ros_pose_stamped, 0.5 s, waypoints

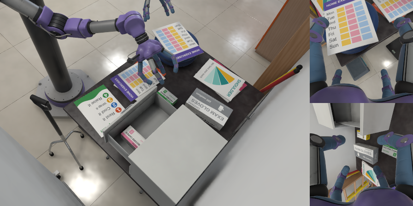R 862 -214 1029, 68 -31 -66, -16 82 -54, 114, tips 0 -67 179, 66 0 179, 0 67 179, -67 0 179. L 672 325 897, 52 -53 -67, -36 -84 40, 195, tips 0 110 179, 110 0 179, 0 -110 179, -110 0 179. Camera 973 -898 1949, -9 50 -86, 94 33 10
right_pose: {position: {x: 0.8621, y: -0.2137, z: 1.0286}, orientation: {x: -0.176, y: 0.895, z: -0.239, w: 0.333}}
right_gripper: {position: 0.1142}
right_thumb: {thumb_x: 0.0000, thumb_y: -0.0669, thumb_z: 0.1790}
right_index: {index_x: 0.0660, index_y: 0.0004, index_z: 0.1787}
right_middle: {middle_x: 0.0004, middle_y: 0.0669, middle_z: 0.1786}
right_ring: {ring_x: -0.0668, ring_y: 0.0000, ring_z: 0.1791}
left_pose: {position: {x: 0.6718, y: 0.3253, z: 0.8973}, orientation: {x: 0.907, y: -0.110, z: 0.316, w: 0.257}}
left_gripper: {position: 0.1954}
left_thumb: {thumb_x: 0.0000, thumb_y: 0.1098, thumb_z: 0.1788}
left_index: {index_x: 0.1099, index_y: 0.0000, index_z: 0.1788}
left_middle: {middle_x: 0.0000, middle_y: -0.1099, middle_z: 0.1788}
left_ring: {ring_x: -0.1099, ring_y: 0.0000, ring_z: 0.1788}

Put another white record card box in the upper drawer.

right_pose: {position: {x: 0.9188, y: -0.1590, z: 0.8751}, orientation: {x: -0.201, y: 0.849, z: -0.263, w: 0.412}}
right_gripper: {position: 0.1144}
right_thumb: {thumb_x: 0.0000, thumb_y: -0.0671, thumb_z: 0.1790}
right_index: {index_x: 0.0664, index_y: 0.0004, index_z: 0.1787}
right_middle: {middle_x: 0.0004, middle_y: 0.0672, middle_z: 0.1787}
right_ring: {ring_x: -0.0671, ring_y: 0.0000, ring_z: 0.1791}
left_pose: {position: {x: 0.6718, y: 0.3255, z: 0.8973}, orientation: {x: 0.907, y: -0.110, z: 0.316, w: 0.257}}
